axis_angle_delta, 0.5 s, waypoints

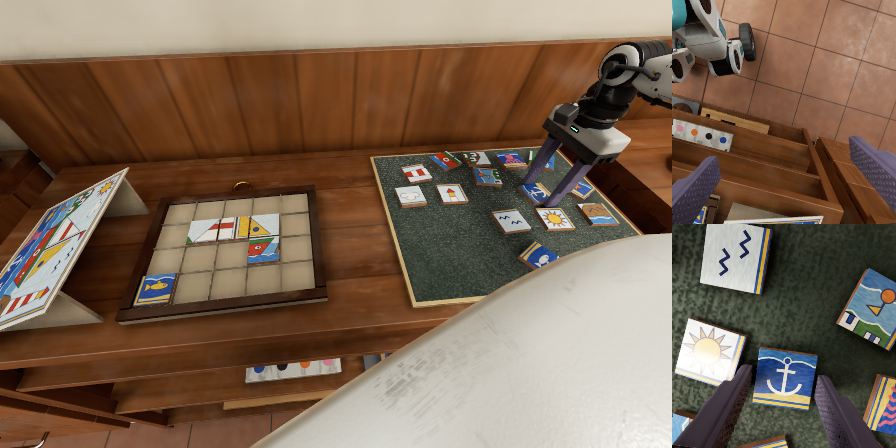R 315 -664 27, 0 0 -100, 95 -31 0, 63. L 280 359 284, 0 0 -100, 0 100 0, 128. Base. Head -30 50. Camera 137 -38 463, 56 -32 -77, -50 -87 0

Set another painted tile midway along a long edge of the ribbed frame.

right position: 0.0 0.0 0.0; gripper: 4.5
left position: 0.0 0.0 0.0
base: 0.0 0.0 0.0
head: 0.1 -0.1
